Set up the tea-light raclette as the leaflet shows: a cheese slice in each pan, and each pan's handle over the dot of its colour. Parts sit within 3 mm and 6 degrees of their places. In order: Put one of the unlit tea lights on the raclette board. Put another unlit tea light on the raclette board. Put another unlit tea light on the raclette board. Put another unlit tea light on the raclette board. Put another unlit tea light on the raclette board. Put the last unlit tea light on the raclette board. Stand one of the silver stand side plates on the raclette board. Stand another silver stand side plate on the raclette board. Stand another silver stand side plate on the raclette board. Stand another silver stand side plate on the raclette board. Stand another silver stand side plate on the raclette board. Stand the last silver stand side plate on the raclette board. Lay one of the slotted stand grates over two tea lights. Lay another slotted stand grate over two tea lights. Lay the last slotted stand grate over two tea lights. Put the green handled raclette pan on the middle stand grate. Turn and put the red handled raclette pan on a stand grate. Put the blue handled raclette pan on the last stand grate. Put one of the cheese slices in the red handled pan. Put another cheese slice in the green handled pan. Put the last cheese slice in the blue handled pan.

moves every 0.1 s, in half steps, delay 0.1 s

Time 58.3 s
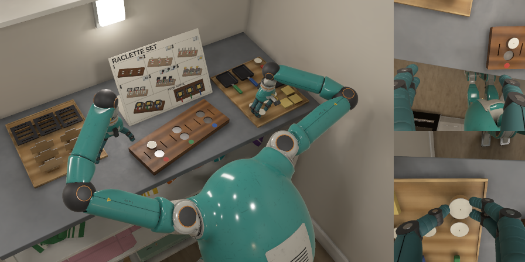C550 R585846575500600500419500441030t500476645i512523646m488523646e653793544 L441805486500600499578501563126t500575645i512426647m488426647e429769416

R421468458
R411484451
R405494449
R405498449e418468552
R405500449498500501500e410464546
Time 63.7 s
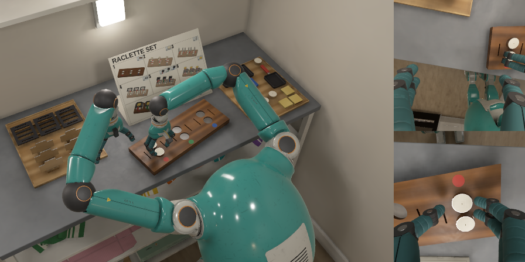C550 R482841520500600500420500440046t500468645i512531647m488531647e549774556 L441805486500600499578500563126t500575645i512426647m488426647e429769416

R582492557500490500500e586492544
R585498561500490500500
R585498561502490499500
R585500561502490499500
R585500561499488498500e598510525
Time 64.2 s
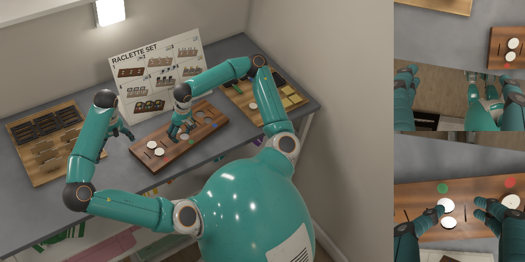C550 R502840534499600500425500434046t500468645i512531647m488531647e570774565 L441805486500600499578501563126t500575645i512426647m488426647e429769416

R584500559499488498500e600508516
R584500559502490499500e600512510
R587500560502490499500e604516504
R587500560499490498500e600518497
R584500559499490498500
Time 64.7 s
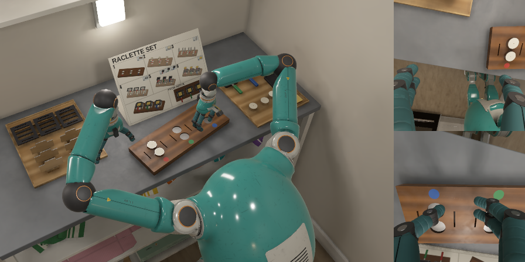C550 R525840551499600500433500426046t500468645i512531647m488531647e598777569 L441805486500600499578500563126t500575645i512426647m488426647e429769416

R582500559502488499500
R585500561502488499500
R585500561501490497500
R584500559501490497500
R584500559500490500500
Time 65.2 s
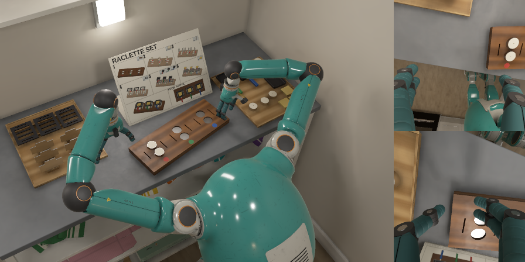C550 R549840567499600500441500419046t500468645i512531647m488531647e624784564 L441805486500600499578501563126t500575645i512426647m488426647e429769416

R582500557500490500500
R577500555502490499500
R566502548502490499500
R557502540501494497500
R544504532499496498500
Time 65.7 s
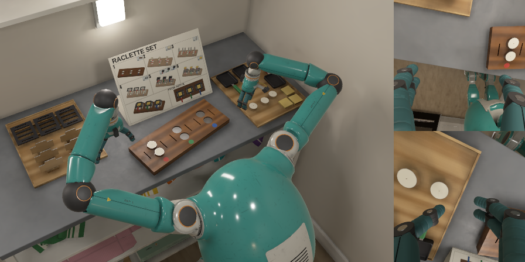C550 R570840582499600500449499414046t500468645i512531647m488531647e640788555 L441805486500600499578501563126t500575645i512426647m488426647e429769416

R532506521
R519504513
R508502506502500499500
hold
hold
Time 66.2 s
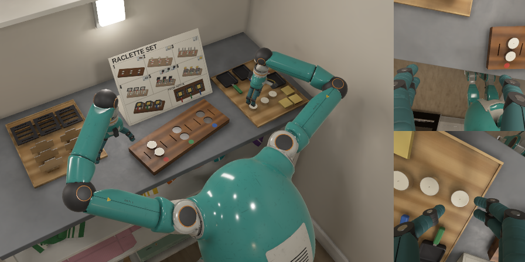C550 R578841587499600500451500413046t500468645i512531647m488531647e644789552 L441805486500600499578501563126t500575645i512426647m488426647e429769416

hold
R500516500
R500532500
R502538499
R500534500
